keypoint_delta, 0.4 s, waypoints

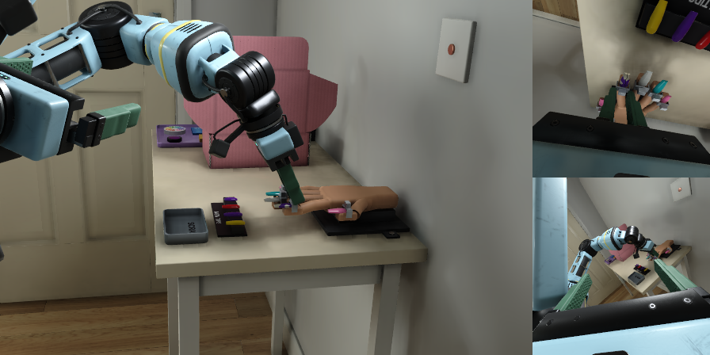R -179 102 535, 26 7 96, 92 29 -27, 110. L 59 327 890, 42 91 8, -20 0 98, 18. Camera 399, 1 32 95, 100 -4 0

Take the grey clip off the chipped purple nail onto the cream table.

R500500500 L500504500504500482496500518
